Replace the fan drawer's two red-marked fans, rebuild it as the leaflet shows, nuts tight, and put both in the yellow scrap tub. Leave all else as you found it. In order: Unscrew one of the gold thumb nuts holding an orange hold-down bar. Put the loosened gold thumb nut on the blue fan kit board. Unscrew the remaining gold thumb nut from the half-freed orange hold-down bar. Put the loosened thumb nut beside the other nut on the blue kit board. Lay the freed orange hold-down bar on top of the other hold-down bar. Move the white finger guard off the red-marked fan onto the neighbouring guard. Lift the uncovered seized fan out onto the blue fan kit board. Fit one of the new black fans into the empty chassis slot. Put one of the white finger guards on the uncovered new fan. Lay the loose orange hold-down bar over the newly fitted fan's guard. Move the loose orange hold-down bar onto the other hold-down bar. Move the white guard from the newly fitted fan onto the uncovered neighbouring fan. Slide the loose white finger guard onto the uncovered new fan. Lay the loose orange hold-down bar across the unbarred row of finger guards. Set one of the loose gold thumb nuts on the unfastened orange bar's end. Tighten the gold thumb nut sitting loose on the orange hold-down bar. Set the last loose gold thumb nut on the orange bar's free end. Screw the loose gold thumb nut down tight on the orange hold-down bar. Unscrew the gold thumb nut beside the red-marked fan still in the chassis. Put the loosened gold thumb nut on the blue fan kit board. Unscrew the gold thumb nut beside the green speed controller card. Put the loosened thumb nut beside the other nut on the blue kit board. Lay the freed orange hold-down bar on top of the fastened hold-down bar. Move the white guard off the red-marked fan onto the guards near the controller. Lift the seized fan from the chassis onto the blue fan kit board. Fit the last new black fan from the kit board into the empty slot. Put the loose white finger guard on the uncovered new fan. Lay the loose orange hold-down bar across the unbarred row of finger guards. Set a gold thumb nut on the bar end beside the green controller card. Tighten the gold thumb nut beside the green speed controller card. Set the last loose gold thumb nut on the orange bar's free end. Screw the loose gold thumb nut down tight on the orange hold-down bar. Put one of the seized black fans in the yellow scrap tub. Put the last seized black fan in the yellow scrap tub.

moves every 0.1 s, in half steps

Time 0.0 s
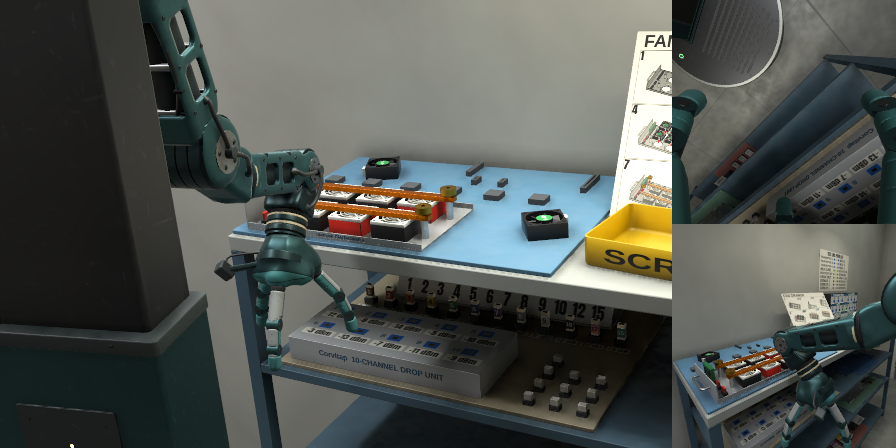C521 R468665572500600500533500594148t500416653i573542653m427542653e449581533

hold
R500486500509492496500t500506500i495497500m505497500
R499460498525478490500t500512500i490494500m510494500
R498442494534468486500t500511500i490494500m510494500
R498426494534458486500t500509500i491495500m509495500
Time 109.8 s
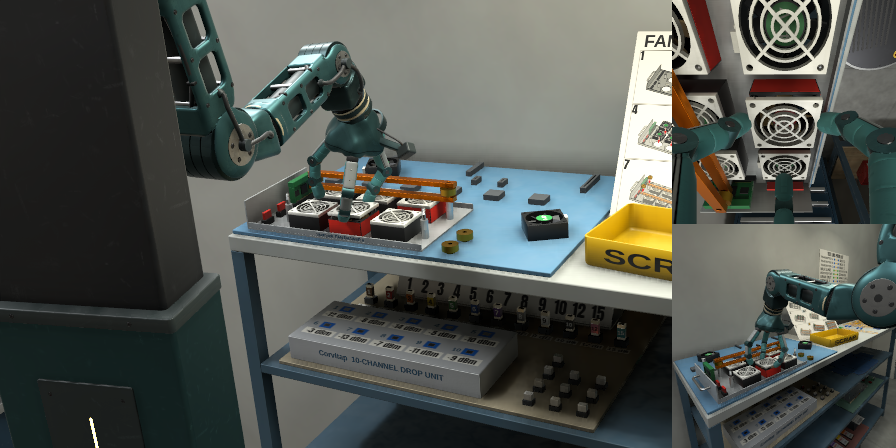C521 R491628614477596515413486453071t500458653i537521653m459524653e453582542

R532460482
R552470465
R568486454
R569502455
R548520471
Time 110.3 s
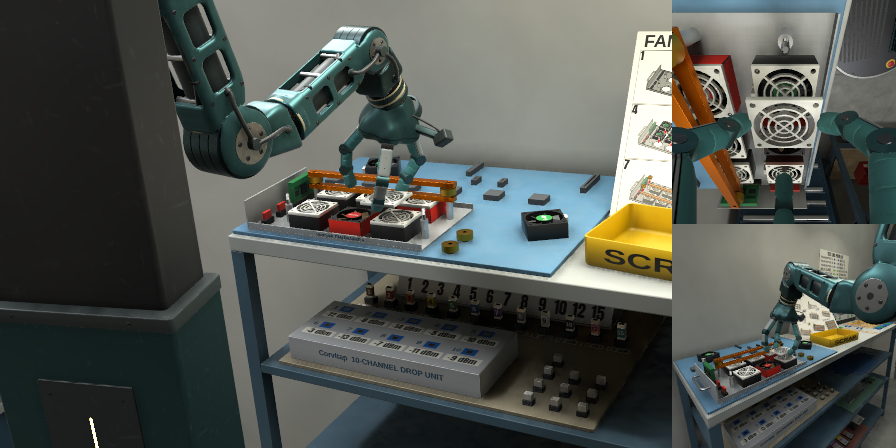C521 R506624605477596515413486453071t500458653i537521653m459524653e458581542

R522532486
R505532496
R499526498
hold
R500504500
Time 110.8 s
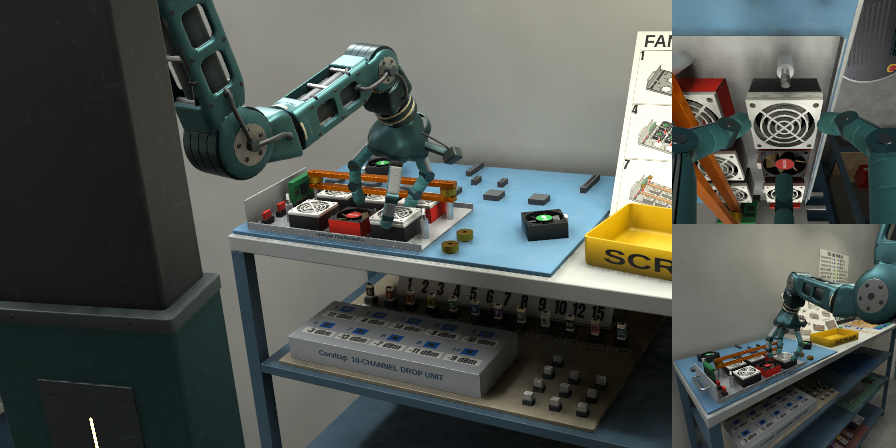C521 R507630604477596515413486453071t500458653i537521653m459524653e458581541

hold
hold
Rt500492500i504503500
Rt500491500i506503500
Rt500491500
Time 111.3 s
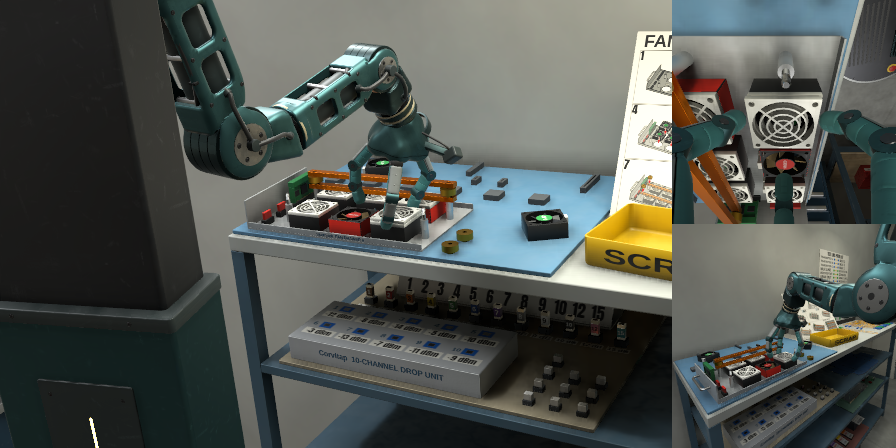C521 R507630604477596515413486453079t500451653i540523653m459524653e458581541

hold
Rt500501500i501500500
hold
Rt500503500
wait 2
R496480501500498497500
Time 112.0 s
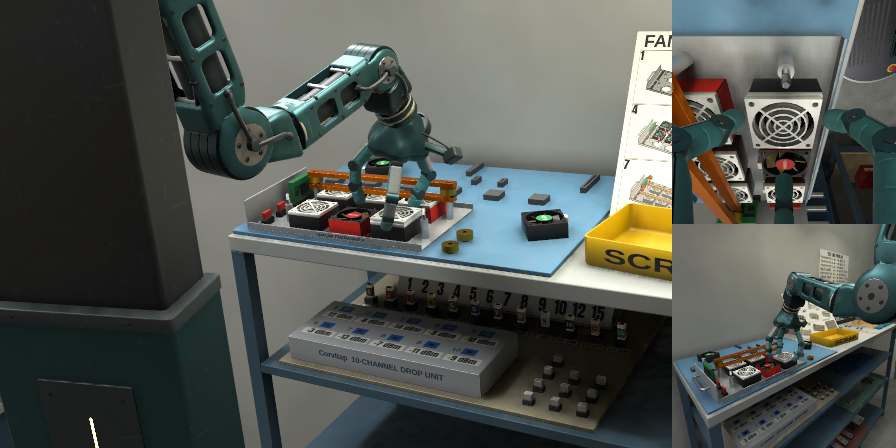C521 R507630604477596515413486453080t500451653i542524653m459524653e458581541

R488464501498492494500
R463464507496476484500
R438478510491460474500
R425496512488452469500
R428510513486452471500
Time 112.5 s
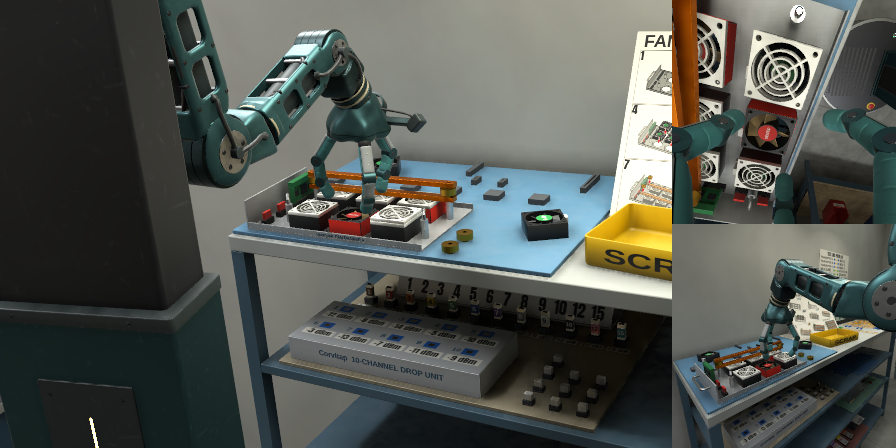C521 R495624606494600504429498430080t500451653i542524653m459524653e452583538

R453526509490466480500
R479534505497484492500
R496524501
R500508500
R500502500500500500500
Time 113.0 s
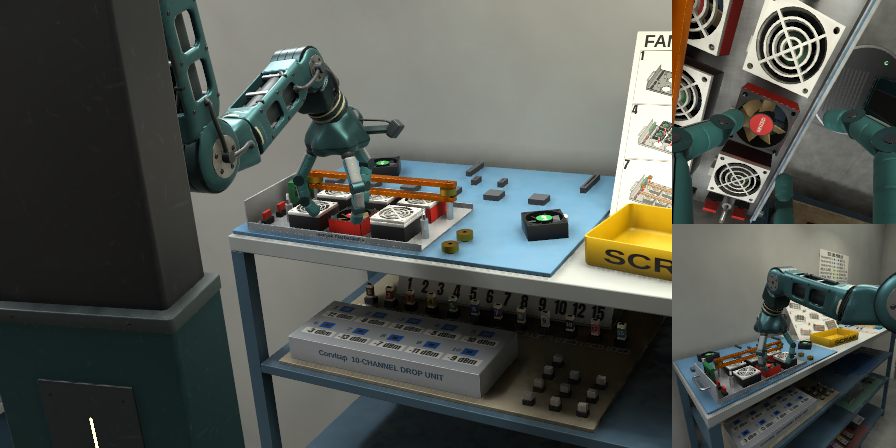C521 R491629606500600501437500422080t500451653i542524653m459524653e448583535

hold
hold
Rt500490500i494496500m506497500
Ri496498501
Rt500490500i496498501
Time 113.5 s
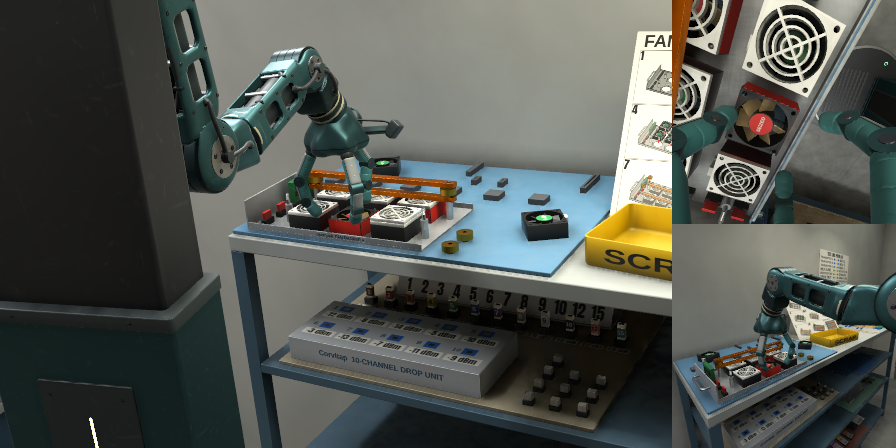C521 R490629606500600500437500422079t500444653i539522653m463522653e448583535

Rt500490499i496498501m505497500
Rt500492499i495497500m505497500
Rt500493500i495497500m505497500
Rt500496500i495497500m505497500
Rt500497500i495497500
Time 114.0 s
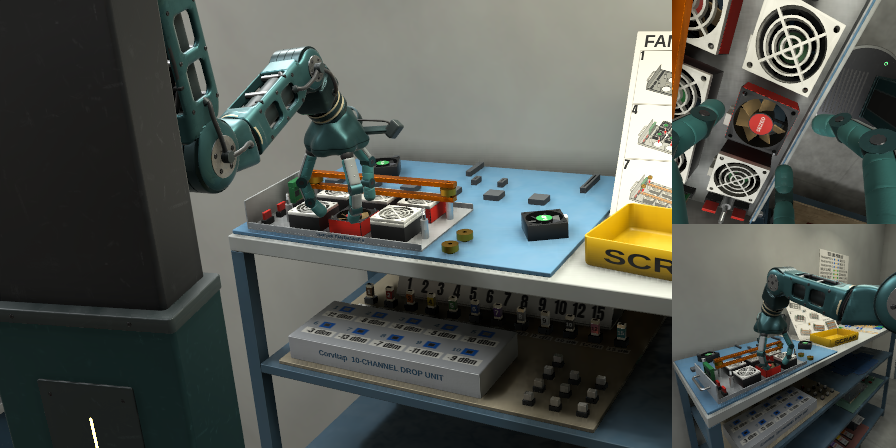C521 R490629606500600500437500422076t500432653i532519654m470517653e448583535

Rt500496500i495497500
Ri495497499
Rt500497500i495497499
Ri495497499
Rt500502500i493496499
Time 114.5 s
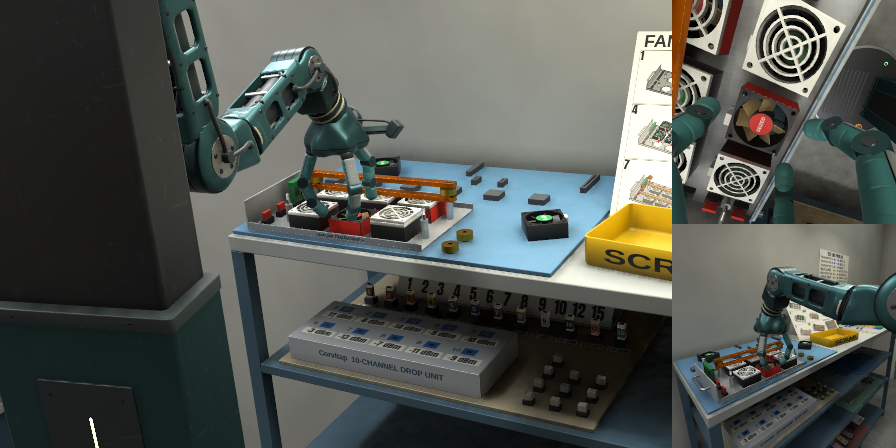C521 R490629606500600500437500422073t500428653i525514653m471517653e448583535

R500510500
R499522498
R499526498t500501500
R499524498
R500516500
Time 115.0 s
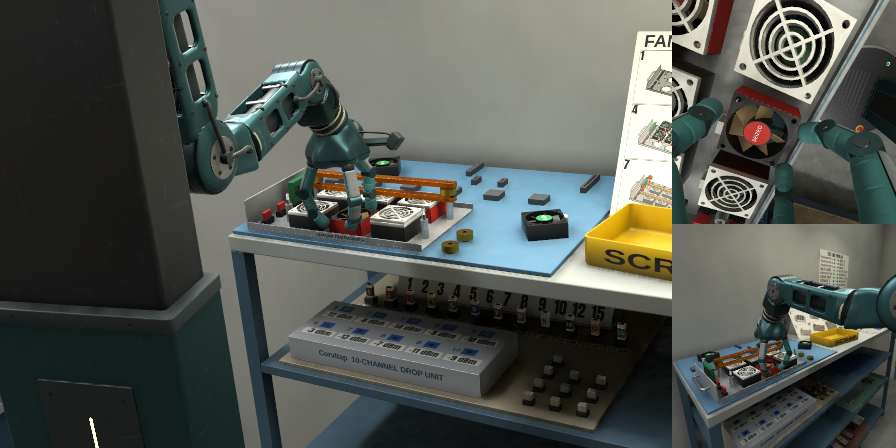C521 R490635606500600500437500422067t500430653i520512652m471517653e448583535

hold
hold
hold
Rt500516500i490494500m511494501
hold
Ri489494500m512493500
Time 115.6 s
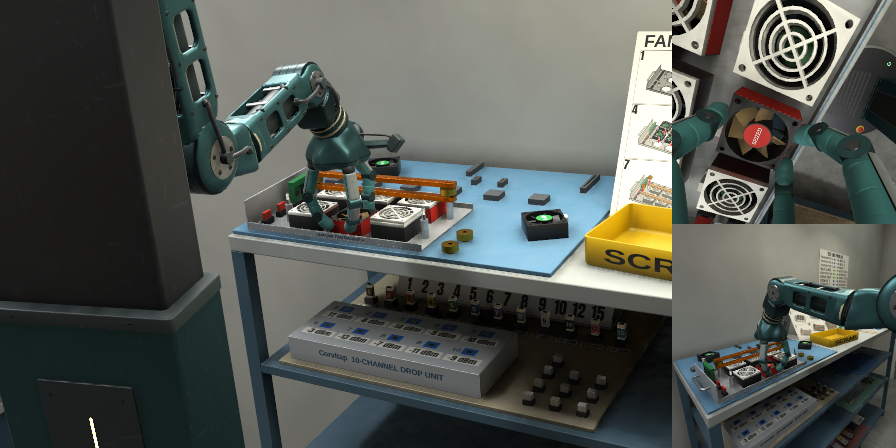C521 R490635606500600500437500422054t500438653i515509654m477513655e448583535

Rt500516499i488493498m514492498
Rt500523498i487492497m515491497
Rt500530496i485491495m515492496
Rt500535495
Rt500538494m513492495
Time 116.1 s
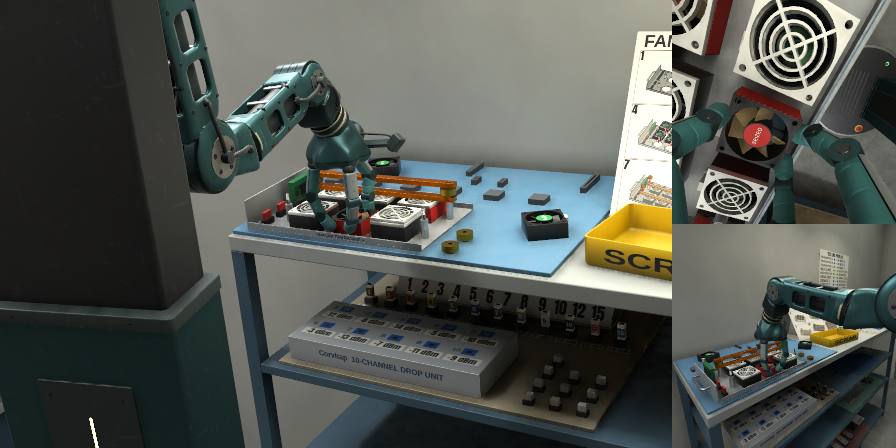C521 R490635606500600500437500422050t500439652i514508656m480512656e448583535

Rt500538494m512492495
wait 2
R499498498
R500494500
R500488500
R500484500
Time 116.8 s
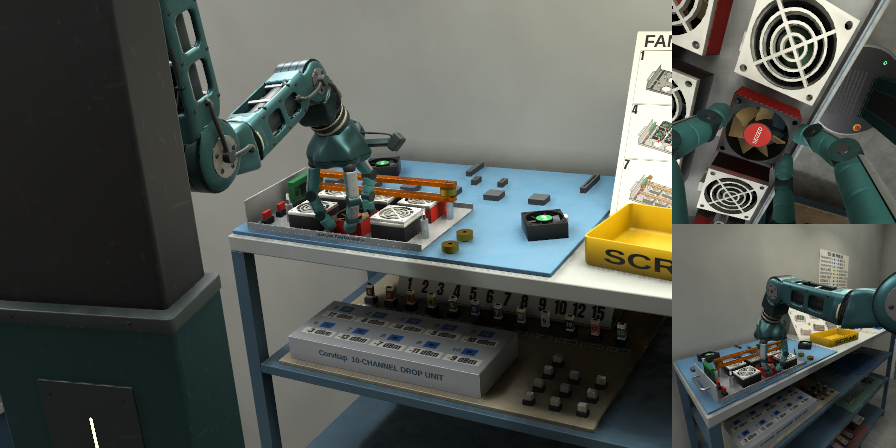C521 R490634606499600498437498422050t500439652i514508657m480512657e448583535

R500484500
hold
hold
hold
R501488502496500501500
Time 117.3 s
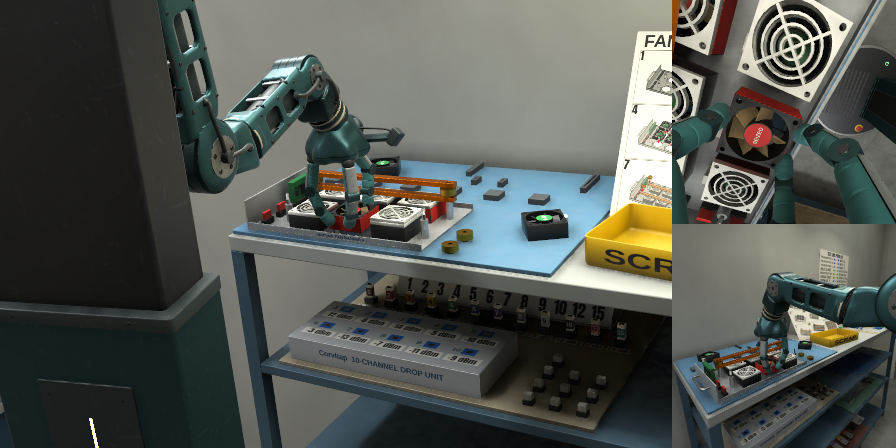C521 R490632606500600500437500422051t500439652i514508657m479512657e448583535

R500474500494500502500
R500466500496500501500
R500468500
R500478500
hold
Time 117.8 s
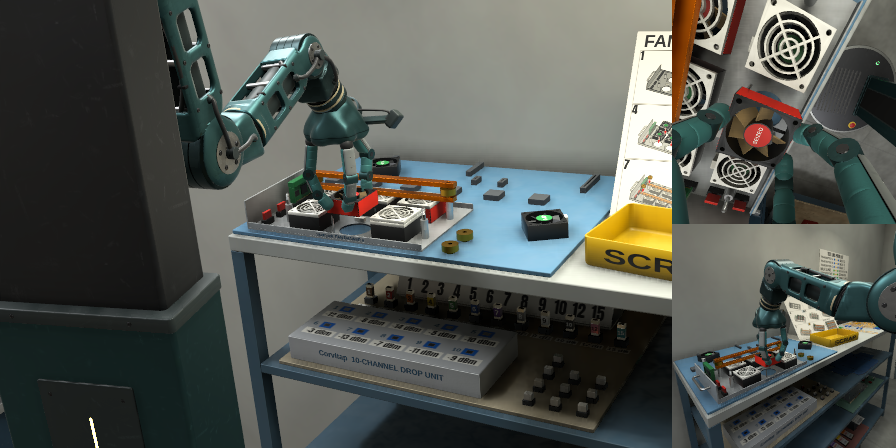C521 R490626606499600497437497422051t500439652i514508657m479512657e449583538

hold
hold
R508476501500504500500
R520454500500508500500
R548454502500518500500
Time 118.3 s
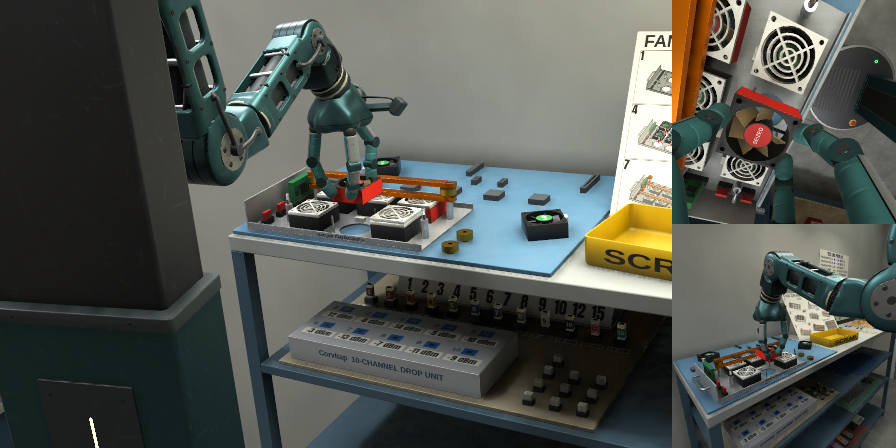C521 R493620607499600497434497425051t500439652i514508657m479512657e451582540

R574470504500530500500
R598484506498538501500
R611492507498542501500
R614498504500544500500
R614498504500546500500
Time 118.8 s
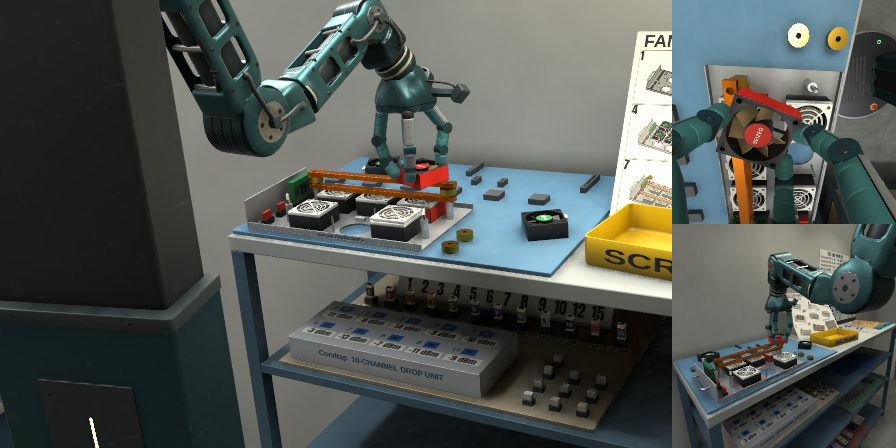C521 R520617608497600497412496453051t500439652i514508657m479512657e464578551

R614500504500546500500
R611500504499544498500
R600512505499538498500
R582526505499532498500
R551546503499520498500
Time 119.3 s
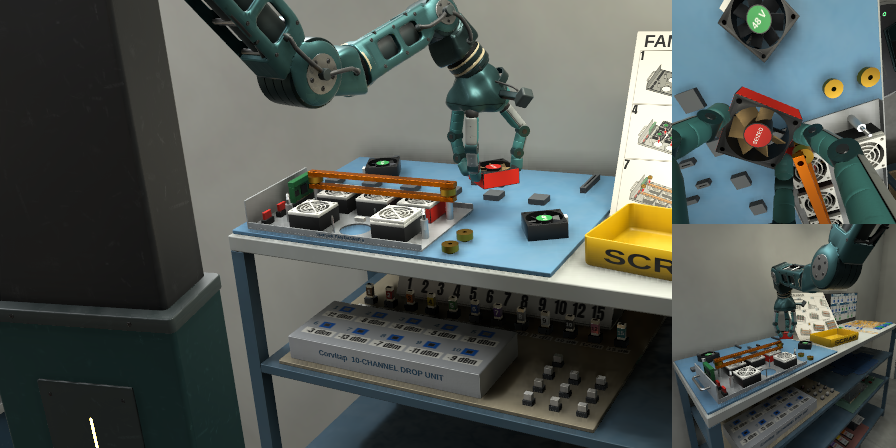C521 R546621609495600497401494486051t500439652i514508657m479512657e482566562

R524560502500510497500
R506564501
R498556501
R497544500
R498530501
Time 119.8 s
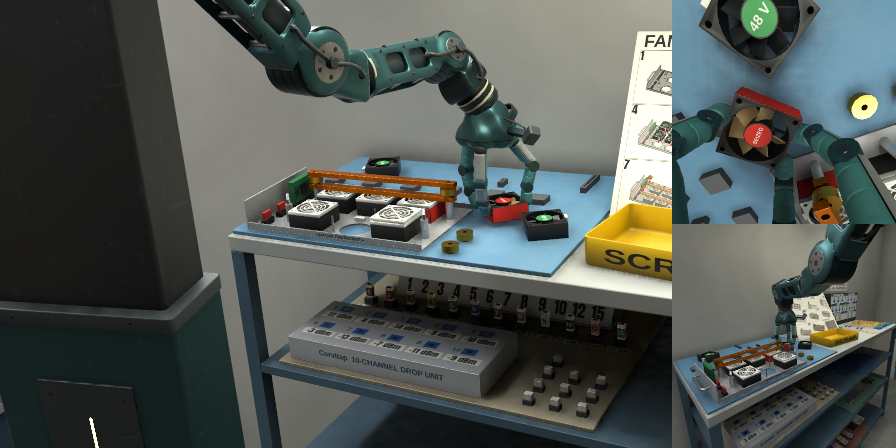C521 R547634609495600498401495489051t500439652i514508657m479512657e485563565

R500514500
R500504500
hold
hold
Rt500485499i509505500m487507500
Rt500482498i510506499m489506499
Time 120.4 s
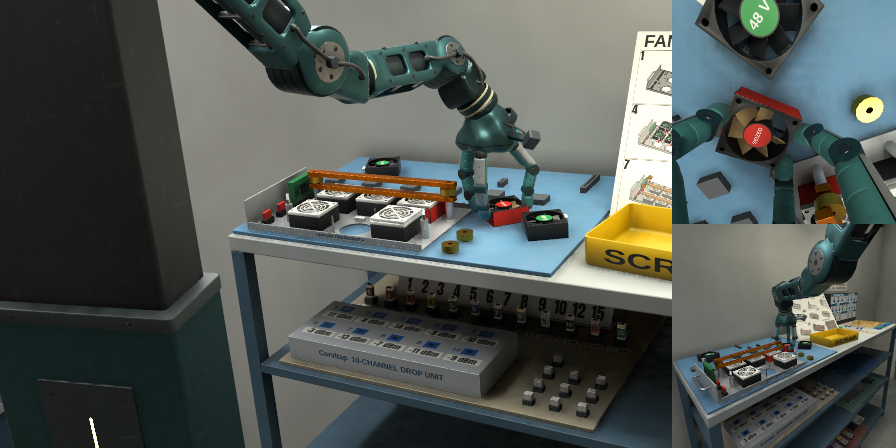C521 R547636609496600498401496489056t500435652i516509656m477513656e485563565

Rt500479497m490505498
Rt500485497i508505499m491505498
R500500500t500495500i502501498m497502498
Rt500503502m499501498
Rt500506503i499499498
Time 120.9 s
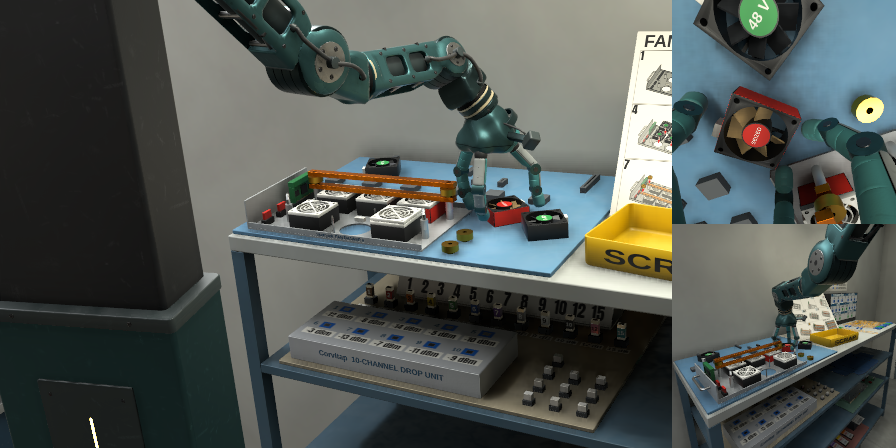C521 R547636609496600498401496489080t500420651i524514654m468519654e485563565

Rt500505502
Rt500503501i500500499
hold
hold
R502478499500502500500t500516500i519511499m490506499
R506456495503508500500t500522500
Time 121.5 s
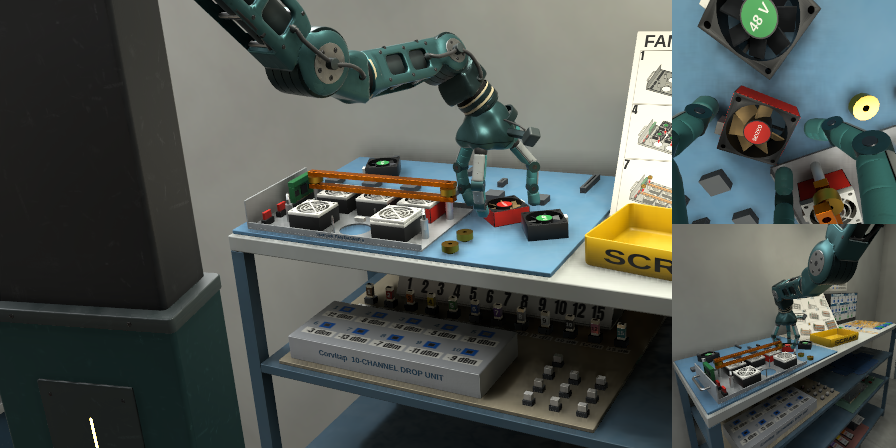C521 R548633609496600498401496490080t500432653i531518653m464521653e484563564

R523454481509524499500t500521500
R542466462517544500500t500515500i507504500
R561480448526564501500t500507499i491495498m510494498
R571490441530572503500t500501499i501500500m499500500
R564498449526564506500t500503500i499499500m501499501
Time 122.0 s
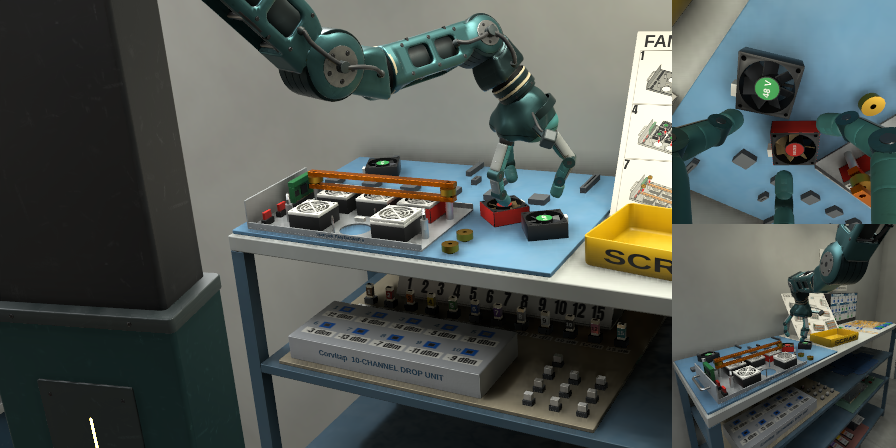C521 R559626599498599517405493531073t500450652i536521652m464521651e489563558

R546500462519548506500t500502500i505503501m495503501
R523500481510526503500
hold
R498500501
hold
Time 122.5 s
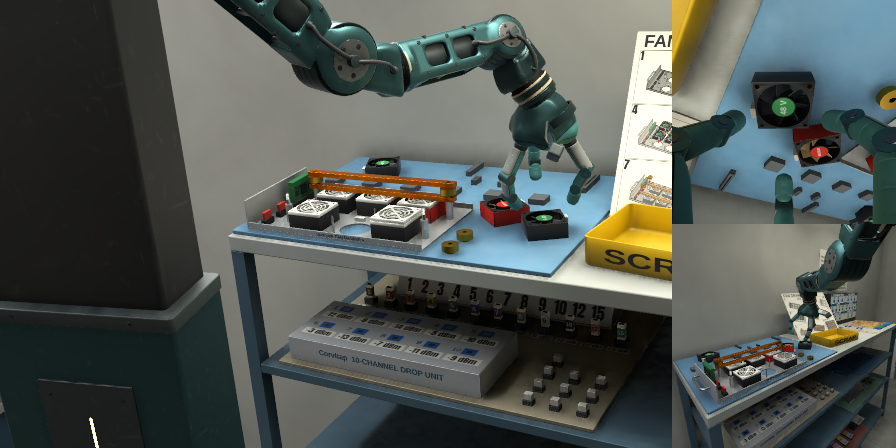C521 R566627595500597526415487550079t500452652i541524653m459524652e494561556

R500502500
R500516500
R500530500
R498536501
R498532501
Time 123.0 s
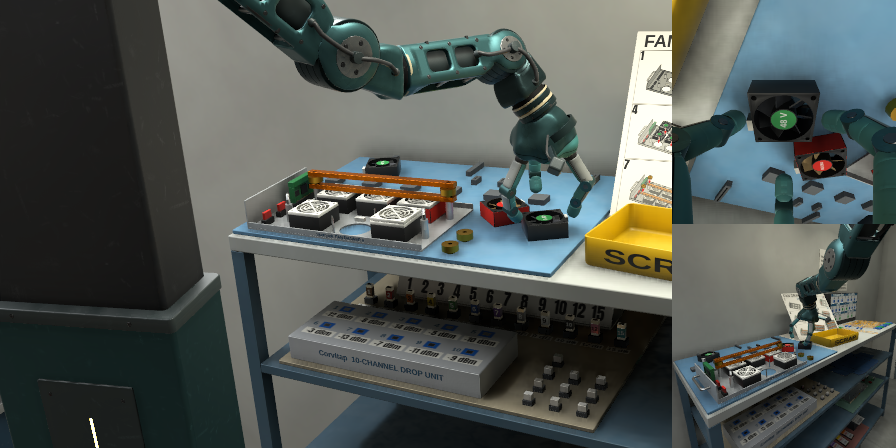C521 R566633595500597526415487550079t500452652i541524653m459524652e494560556

R500520500
hold
hold
hold
Rt500505500i493496500
R498500501
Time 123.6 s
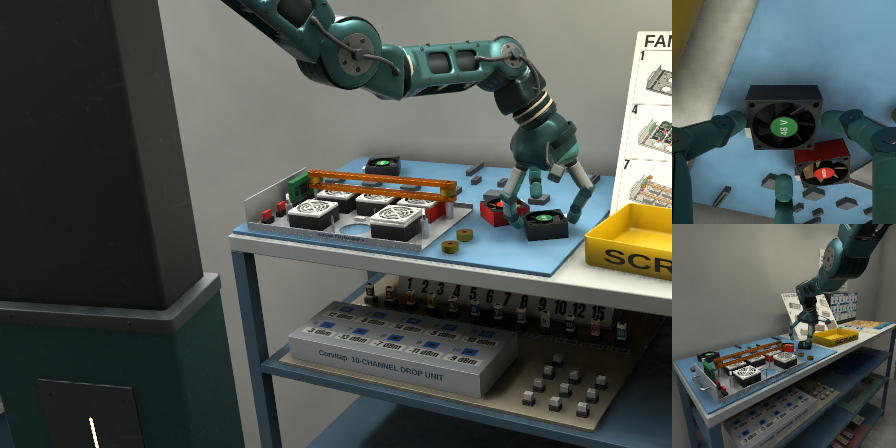C521 R566634595500597526415487550075t500454652i539522653m459524652e495560557

Ri493496500
Ri493496500
R500500500t500503500i493496499
Rt500505501i492495499
Rt500507501i491495498
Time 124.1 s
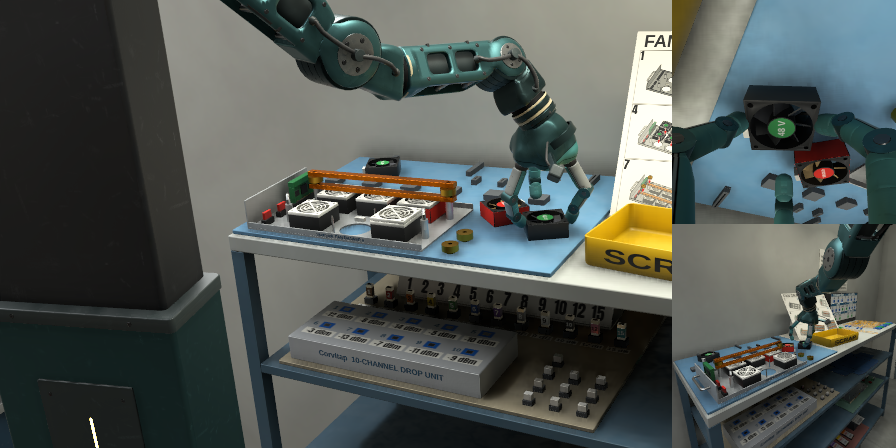C521 R566634595500597526414487550071t500456653i534520653m459524652e495560557

Rt500508500i491495498
Rt500509499i491495498
Rt500510497
hold
hold
hold
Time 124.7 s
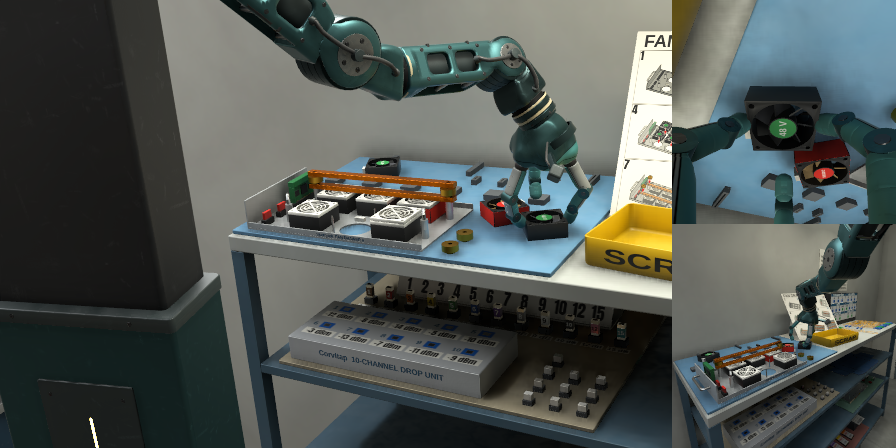C521 R566634595500597526414487550070t500458653i535520653m459524652e495560557

R500474500
R498450501
R492434503499496498500
R479434505499490498500
R458444510499484498500
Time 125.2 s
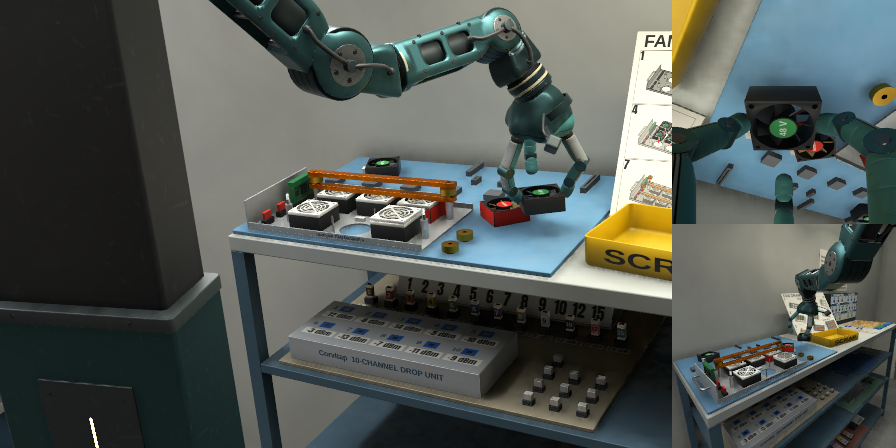C521 R564622595500597525413488548070t500458653i535520653m459524652e491563555

R438458517498476501500
R418474522498468501500
R403484526497460500500
R394492527497458500500
R392496528498458501500
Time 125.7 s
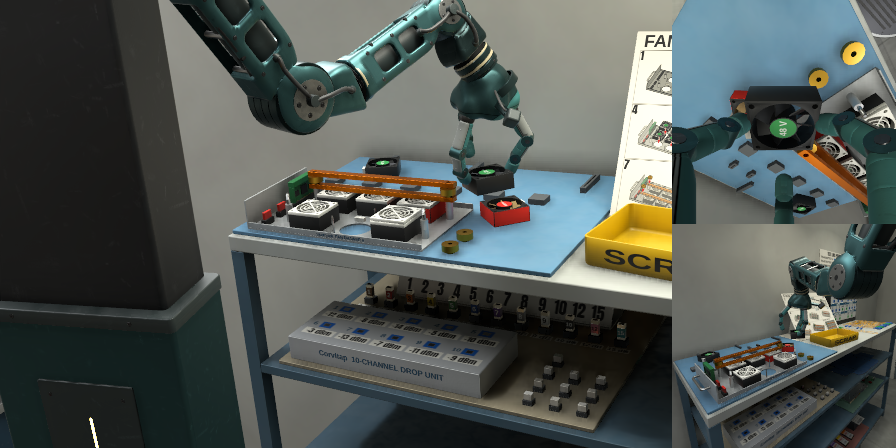C521 R545616600495597522403489524070t500458653i535520653m459524652e477573552

R394500527498458501500
R395500529500458503500
R395500529500458503500
R395500529501458502500
R394502527502456503500
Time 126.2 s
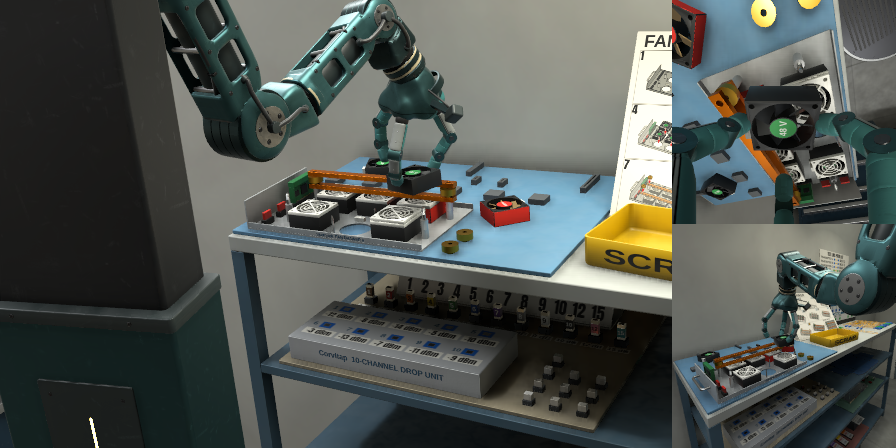C521 R513616608486597517402489482070t500458653i535520653m459524652e463579548

R395504526502458503500
R407512525502464503500
R424524520504470505500
R455540513502482503500
R481546504501492502500
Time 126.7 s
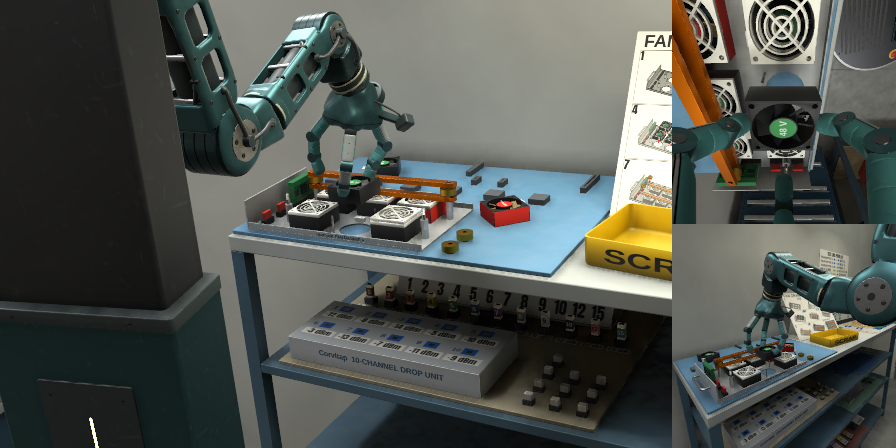C521 R492621614479597514412488454070t500458653i535520653m459524652e454581544

R494530502
hold
hold
hold
R502500499500500503500
R503502498499498506500
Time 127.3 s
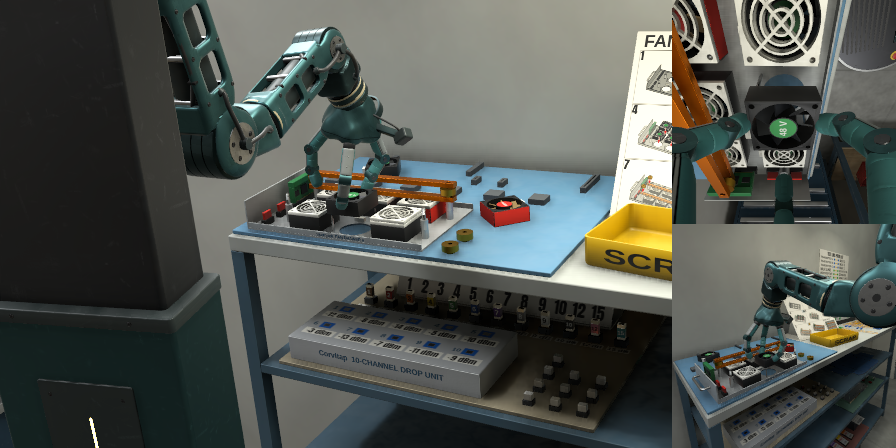C521 R491625614478597514413487453070t500458653i535520653m459524652e454582543

R503504498
R502506499
R500510500
R500510500
R500506500
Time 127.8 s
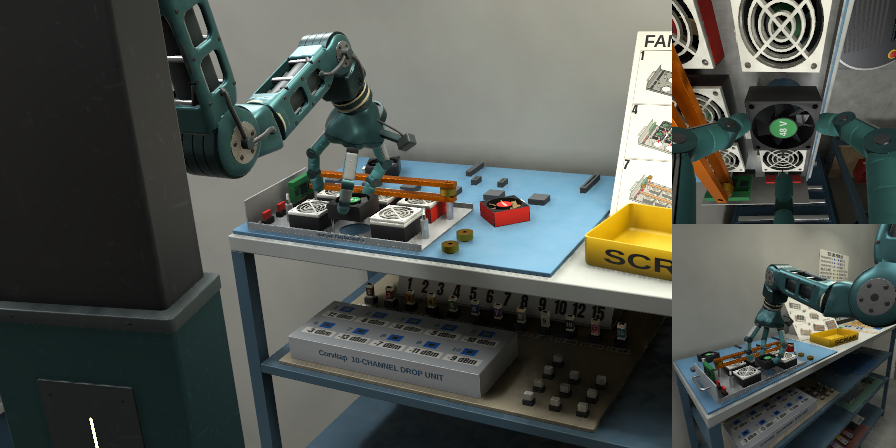C521 R491627614476596513413485453070t500458653i535520653m459524652e454581543

R500502500
hold
hold
R500512500
R500526500
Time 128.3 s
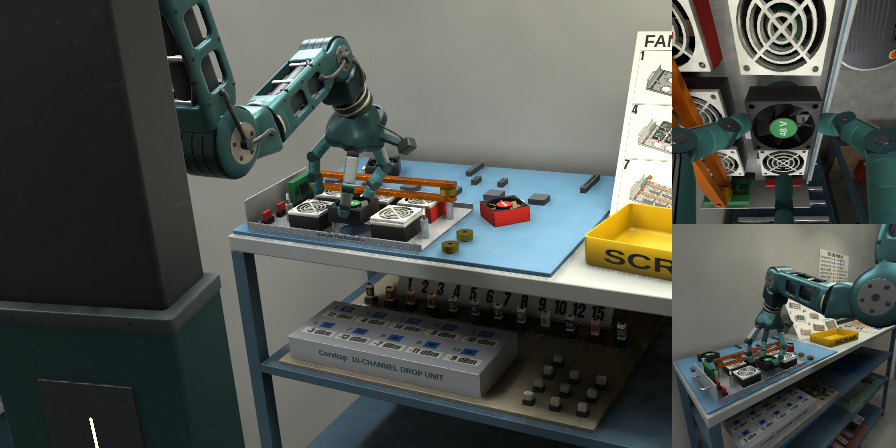C521 R491628614476596513413485453070t500458652i535520653m459524652e454581543

R500528500
R500522500
R500512500
hold
hold
Rt500492500i506504500
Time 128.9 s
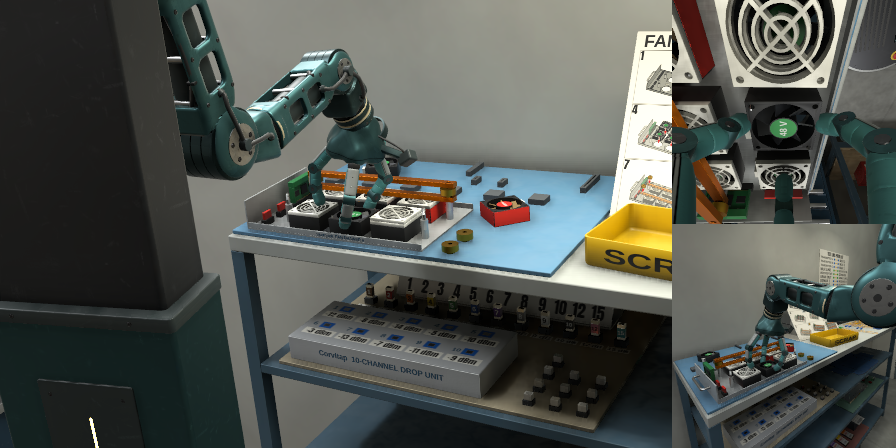C521 R491633614476596513413485453070t500458652i535520653m459524652e454582542

Rt500488500i508505500
Rt500487500i509505500
Rt500495500
Rt500503500i501500500
Rt500507500i498499499
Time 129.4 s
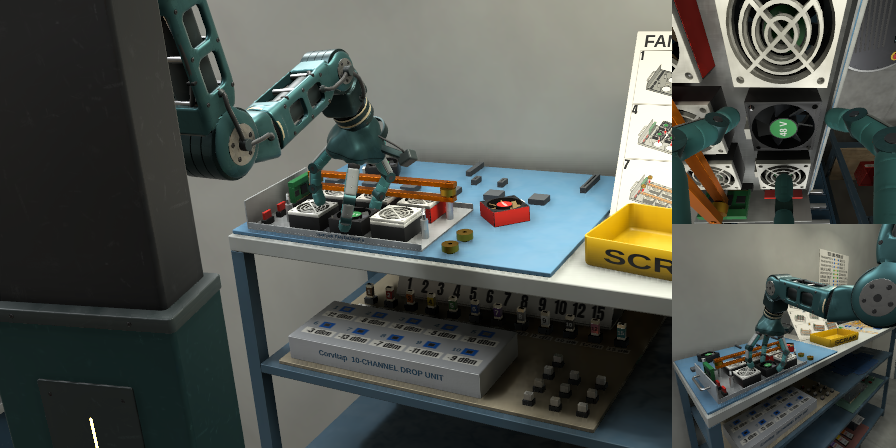C521 R491633614476596513413485453084t500447653i544525653m459524652e454582542

Rt500505500
Rt500502500
hold
hold
R500484500
R502470499498500497500
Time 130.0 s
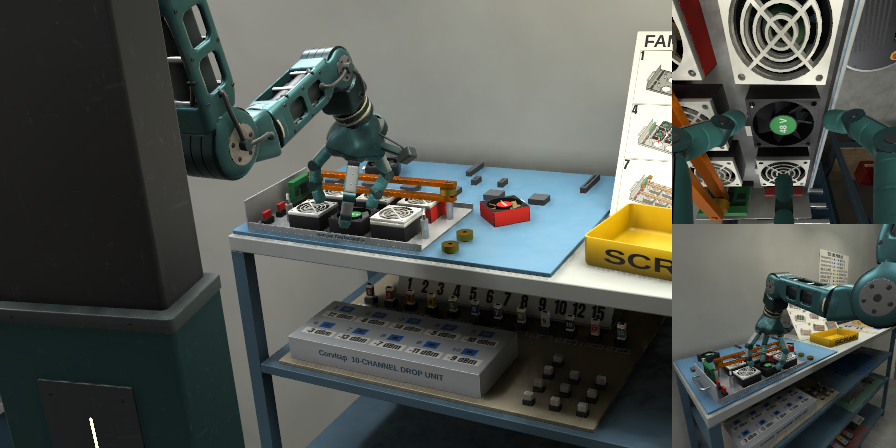C521 R491630614476596513413485453079t500452653i541524652m459524652e454582543

R505468496490502483500
R511480495479504468500
R511494495479504468500
R508506497484504474500
R503508498492502486500
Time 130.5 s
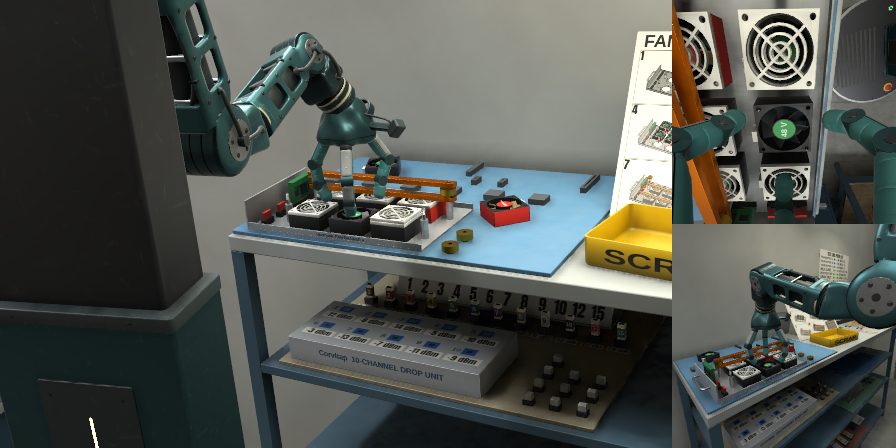C521 R494628612498600501410498456079t500452653i541524652m459524652e452581545

R502504499
hold
hold
hold
hold
hold
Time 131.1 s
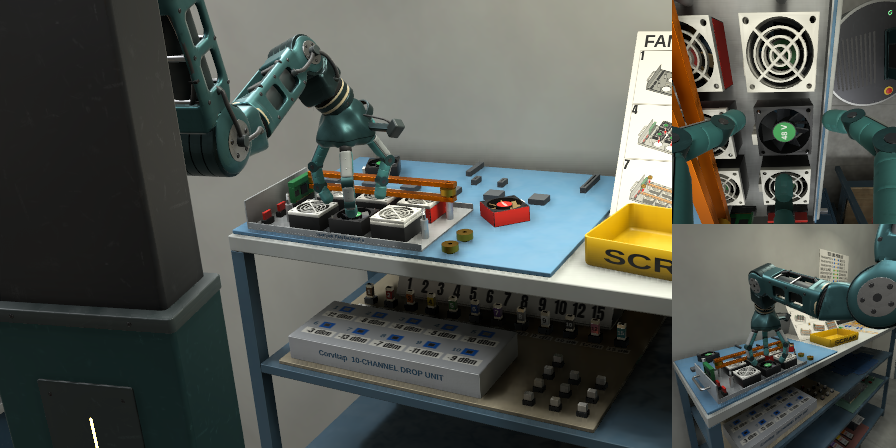C521 R494628612500600500410500456079t500452653i541524652m459524652e452581545

R500502500
hold
hold
hold
Rt500522500i486492501m514492501
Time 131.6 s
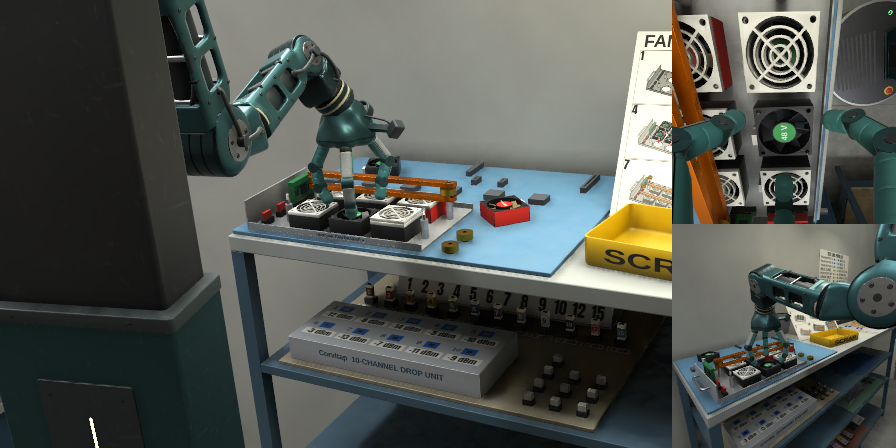C521 R494629612500600500410500456078t500452653i541524652m459524652e452581545

Rt500520501i488493502m512493502
Rt500520501i488493502m512493502
Rt500515499i486492500m513492500
Ri485491498m515491498
hold
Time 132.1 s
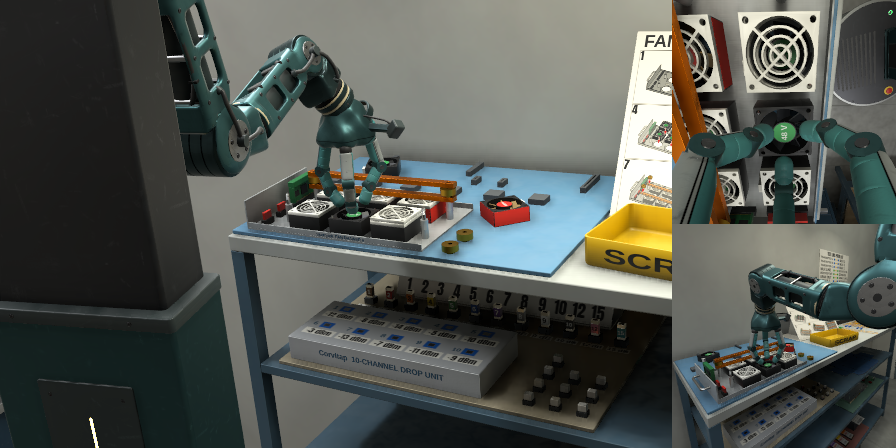C521 R494628612500600500410500456026t500481653i520511653m480511653e452581545

hold
hold
hold
R500510500
R500516500
R499514498
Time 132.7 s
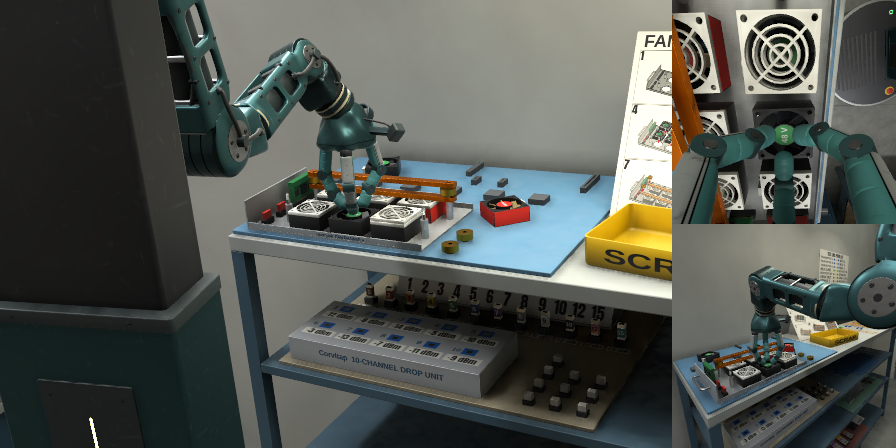C521 R494630612500600500410500456019t500482652i516509652m484509652e451581545

hold
hold
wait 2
R500506500
R500514503
R498520501
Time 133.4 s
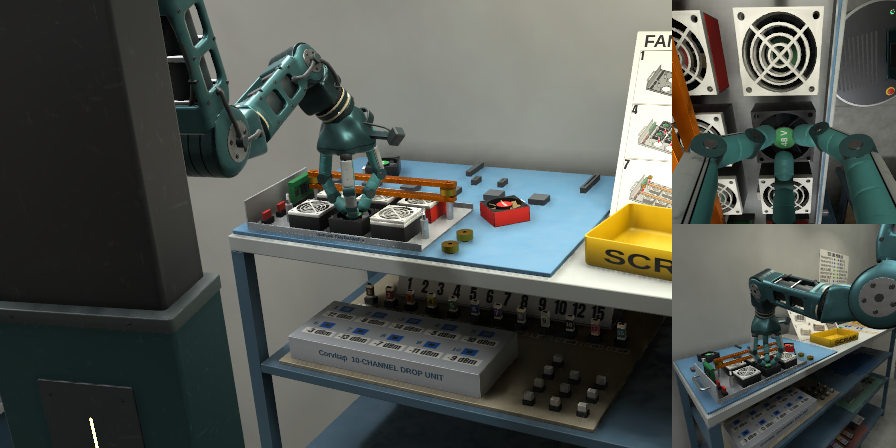C521 R494631612500600500410500456019t500483652i516509652m485509652e451581544

R498528501t500499501m500500501
R500532500i499499501
R500534500t500498502i499499502m499500502
R501534502
R501532502t500497503i498499503m499501503
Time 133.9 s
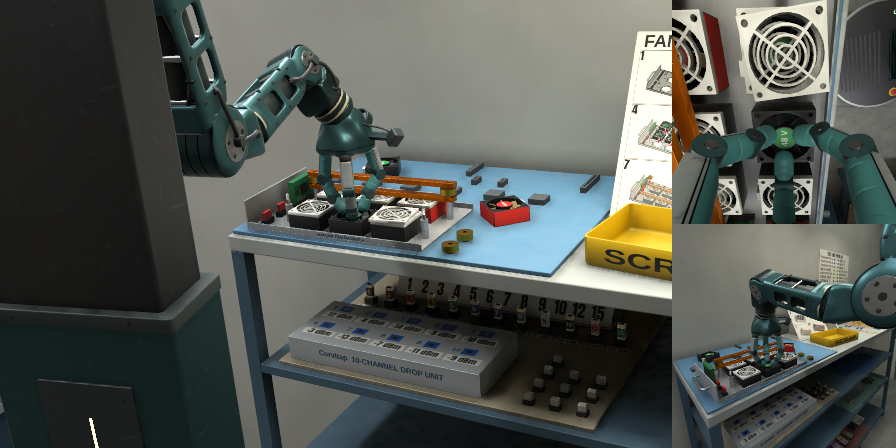C521 R494632612501600501410501456019t500483652i516509652m485509652e451581545

R501524502t500496502i497498503m498501503
R501512502
R501504502t500499499i500500499m499500499
R500498503500500500500t500502497i502501497m499501497
Rt500502498i507504498m498501497
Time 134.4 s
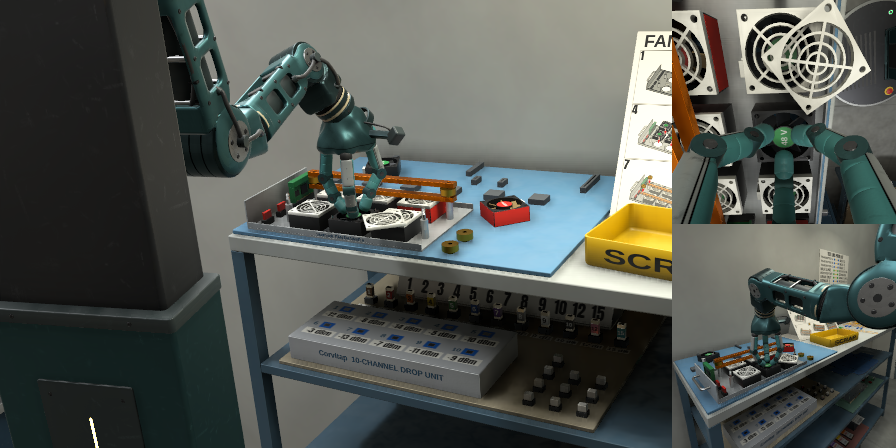C521 R494631612500600500410499457019t500481653i514508654m485509653e451582545

R499496498i502501499m499500499
Rt500500501m500500501
Ri497498500
Ri498499501
hold
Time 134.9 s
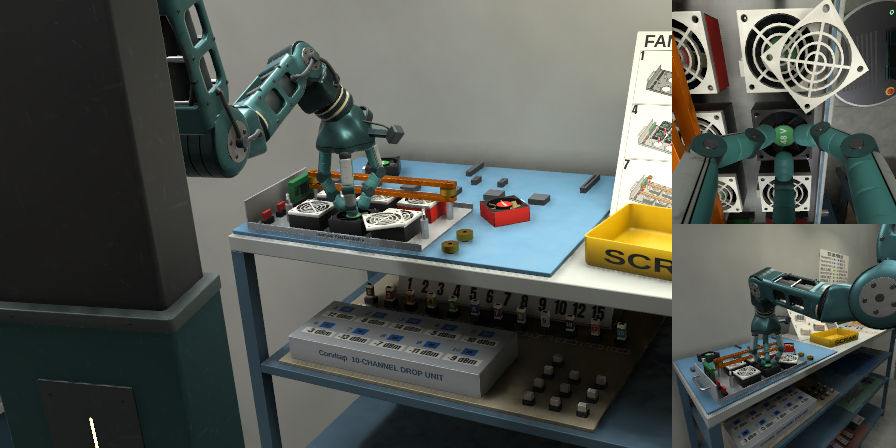C521 R494631612500600500410500456020t500482653i516509652m484509652e451582544

R502500503
hold
hold
hold
R506482495502500503500t500471500i525514500m475514500
